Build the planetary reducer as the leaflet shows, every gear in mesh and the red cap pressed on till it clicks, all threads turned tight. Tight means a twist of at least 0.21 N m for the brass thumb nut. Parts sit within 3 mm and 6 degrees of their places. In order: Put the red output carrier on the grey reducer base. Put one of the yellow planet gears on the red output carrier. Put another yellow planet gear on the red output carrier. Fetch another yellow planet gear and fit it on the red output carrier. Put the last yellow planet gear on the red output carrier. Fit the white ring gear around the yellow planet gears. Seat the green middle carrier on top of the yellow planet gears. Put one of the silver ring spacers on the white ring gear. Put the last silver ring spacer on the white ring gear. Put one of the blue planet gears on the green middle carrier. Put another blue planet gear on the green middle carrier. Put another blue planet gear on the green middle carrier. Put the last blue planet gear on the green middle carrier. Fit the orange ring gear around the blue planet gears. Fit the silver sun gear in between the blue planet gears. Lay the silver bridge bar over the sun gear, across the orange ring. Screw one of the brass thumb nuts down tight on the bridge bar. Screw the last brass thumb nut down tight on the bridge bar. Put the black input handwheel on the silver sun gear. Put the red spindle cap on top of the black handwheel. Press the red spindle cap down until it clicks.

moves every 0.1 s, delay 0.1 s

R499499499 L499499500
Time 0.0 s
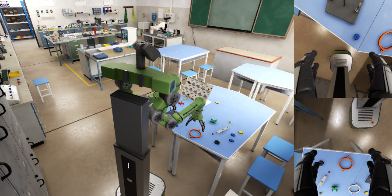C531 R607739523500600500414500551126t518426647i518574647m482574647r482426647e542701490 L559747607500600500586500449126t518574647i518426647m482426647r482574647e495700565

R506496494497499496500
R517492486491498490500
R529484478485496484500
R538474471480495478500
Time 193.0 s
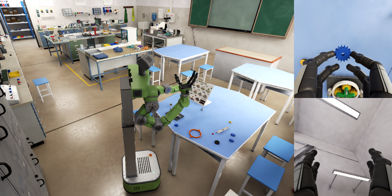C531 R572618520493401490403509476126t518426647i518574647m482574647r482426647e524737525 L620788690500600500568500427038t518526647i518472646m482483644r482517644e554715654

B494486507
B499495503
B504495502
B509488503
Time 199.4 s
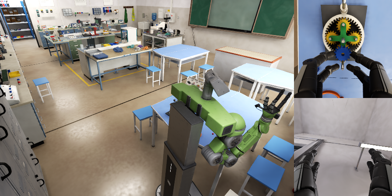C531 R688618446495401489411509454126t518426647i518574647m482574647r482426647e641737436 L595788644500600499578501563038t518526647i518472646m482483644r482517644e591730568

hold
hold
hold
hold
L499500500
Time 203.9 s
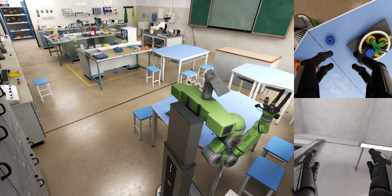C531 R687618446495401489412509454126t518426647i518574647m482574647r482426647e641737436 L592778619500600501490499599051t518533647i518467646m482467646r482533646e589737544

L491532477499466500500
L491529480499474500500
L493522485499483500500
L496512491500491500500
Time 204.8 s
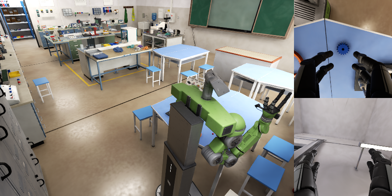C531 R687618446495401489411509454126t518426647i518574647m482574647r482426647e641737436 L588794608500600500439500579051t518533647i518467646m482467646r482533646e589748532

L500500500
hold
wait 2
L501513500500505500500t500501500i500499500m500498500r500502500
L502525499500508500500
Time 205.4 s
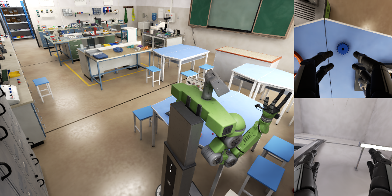C531 R687618445495401489411509454126t518426647i518574647m482574647r482426647e641737436 L588794608500600500440500580051t518533647i518467646m482467646r482533646e589748533

L502523499500506500500
L501513499i500499500
L500508499
L499507499
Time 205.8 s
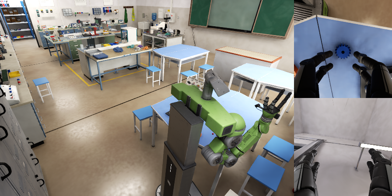C531 R687618446495401489411509454126t518426647i518574647m482574647r482426647e641737436 L589803608500600500446500584052t518534647i518466646m482466646r482534646e589751532

L499506499
L500504499
hold
hold
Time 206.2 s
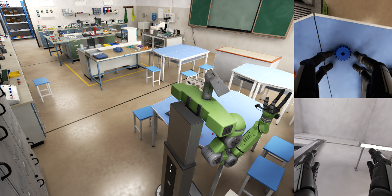C531 R687618445495401489411509454126t518426647i518574647m482574647r482426647e641737436 L589805608500600500446500584052t518534647i518466646m482466646r482534646e589752531

Lt500497500i500502500m500502500r500498500
Lt500491500i500508500m500508500r500492500
Lt500488500i500512500m500512500r500488500
Lt500495500i500511500m500512500r500488500
Li500501500m500501500r500499500
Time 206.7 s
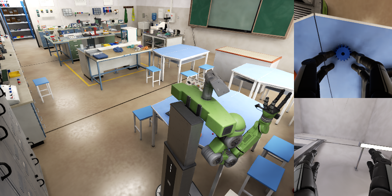C531 R687618445495401489411509454126t518426647i518574647m482574647r482426647e641737436 L589805608500600500446500584040t518527647i518471647m482472646r482528646e589752531

Lt500495498i500506498m500502499r500498499
L499501500t500492497i500509497m500504498r500496498
hold
Lt500491498i500512497m500506498r500494498
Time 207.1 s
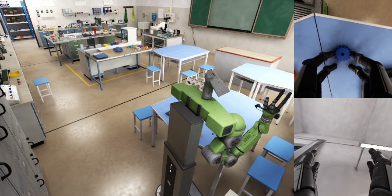C531 R687618445495401489411509454126t518426647i518574647m482574647r482426647e641737436 L589805608500600500446500584038t518526646i518471646m482478645r482522645e589752531

Li500512498
Lm500502500r500498500
L499499499
L499495499
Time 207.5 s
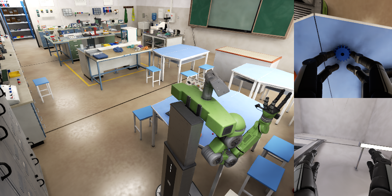C531 R687618445495401489411509454126t518426647i518574647m482574647r482426647e641737436 L589805608500600500446500584038t518525647i518472646m482483644r482518644e589752532

L499488500
L499480502500494500500
L497475503500486500500
L492475507500477500500
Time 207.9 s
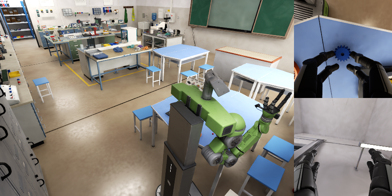C531 R687618446495401489411509454126t518426647i518574647m482574647r482426647e641737436 L588799608500600500441500581038t518525647i518471647m482482644r482518644e589751532

L488478512500470500500
L486482515500466500500
L486485516500466500500
L487487514499466500500
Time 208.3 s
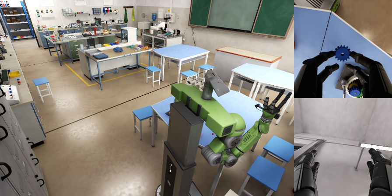C531 R687618445495401489412509454126t518426647i518574647m482574647r482426647e641737436 L584791613500600500412500548038t518525647i518471647m482482644r482518644e588748538

L488487514500466500500
Re500501500 L488488513500467500500e496493516
L489489513500467500500
L490488514500466500500
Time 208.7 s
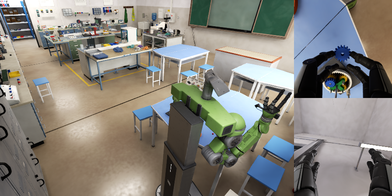C531 R687618446496401489411509454126t518426647i518574647m482574647r482426647e641737436 L579786620500600500400500500038t518525647i518471647m482483644r482518644e586746546

L491489514500466500500
L493489515501467500500
L494490515501467500500
L495489516500466500500
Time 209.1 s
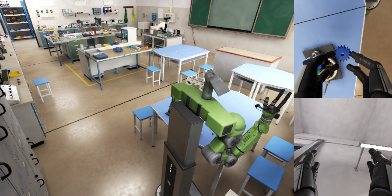C531 R687618446495401489411509454126t518426647i518574647m482574647r482426647e641737436 L575782626500600500412500453038t518525647i518471647m482483644r482518644e585745553

L496489516500466500500
L497489517501466500500
L498490517501466500500
L498489518501466500500
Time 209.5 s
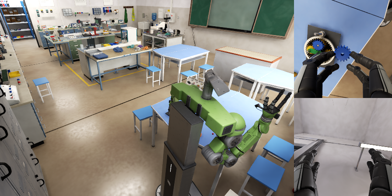C531 R687618446495401489411509454126t518426647i518574647m482574647r482426647e641737436 L574778634500600500446500416038t518525647i518472647m482483644r482518644e583743561

L499490519500467500500
L501493519501467500500
L504496518501466500500
L506504516501466500500
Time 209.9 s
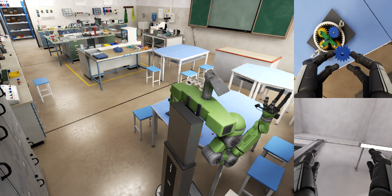C531 R687618446495401489411509454126t518426647i518574647m482574647r482426647e641737436 L574775642500600500492500400038t518525647i518472647m482483644r482518644e583740570

L506512513501469500500
L504522507501480500500
L501527502501492500500
L500525499
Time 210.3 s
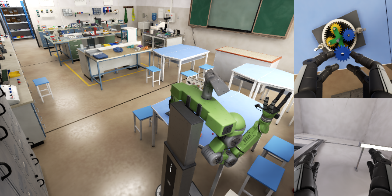C531 R687618446495401489411509454126t518426647i518574647m482574647r482426647e641737436 L576782647500600500528500404038t518525647i518472647m482483644r482518644e583743575

L499517498
L499508498
hold
hold
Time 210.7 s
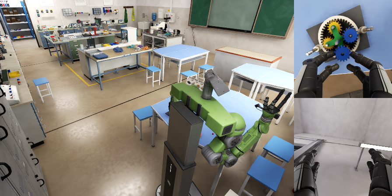C531 R687618446495401489411509454126t518426647i518574647m482574647r482426647e641737436 L576788647500600501529501404038t518525647i518472647m482483644r482518644e584746573

L500499499
hold
L499500498
L498502497500499499500
L498504497
L499506498
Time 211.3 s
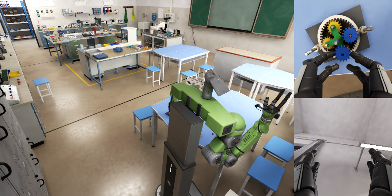C531 R687618446495401489411509454126t518426647i518574647m482574647r482426647e641737436 L576789647501600501529501404038t518525647i518472647m482483644r482518644e583747572

L500506498
L500506499
L500506499
L499505499
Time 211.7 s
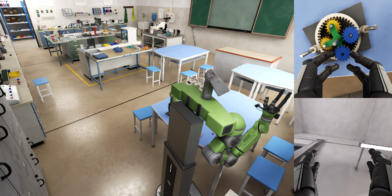C531 R687618446495401489411509454126t518426647i518574647m482574647r482426647e641737436 L576792647501600501529500404038t518525647i518472647m482483644r482518644e583747572

L499503499
L499501499
hold
hold
hold
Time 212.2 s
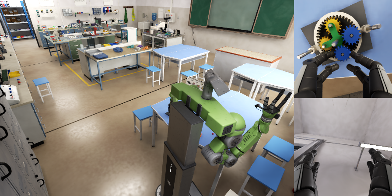C531 R687618446495401489411509454126t518426647i518574647m482574647r482426647e641737436 L576793647501600501529501404038t518525647i518472647m482483644r482518644e583748571

hold
L500500498
hold
Lt500493499i500513497
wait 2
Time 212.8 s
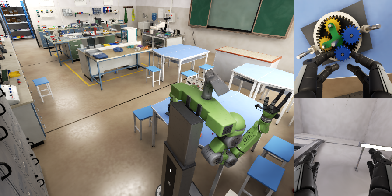C531 R687618446495401489412509454126t518426647i518574647m482574647r482426647e641737436 L576793647501600501529501404038t518525647i518472647m482483644r482518644e583748571

Lt500494498i500509498
Lt500498499i500503499
Lt500501500i500499500m500499500r500501500
Lt500501500i500499500m500498500r500502500
Lt500502500i500498500m500497500r500503500
Lt500502500i500498500m500497500r500503500
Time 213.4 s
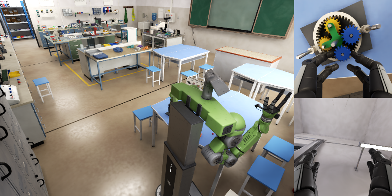C531 R687618446495401489411509454126t518426647i518574647m482574647r482426647e641737436 L576794646501600501529501404041t518527647i518470646m482481644r482519644e583748571

Lt500505500i500494500m500492501r500508501
Lt500506499i500494500m500489501r500511501
Lt500504500i500496500m500489502r500510502
Lt500502500i500501500r500507501
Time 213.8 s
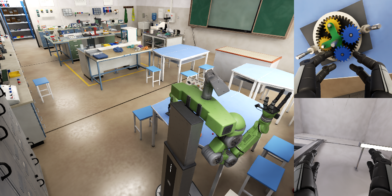C531 R687618446495401489411509454126t518426647i518574647m482574647r482426647e641737436 L576794646501600501529501404052t518533647i518465646m482473645r482528645e583748571

Lm500496501r500504501
hold
hold
L500493499
L500487499
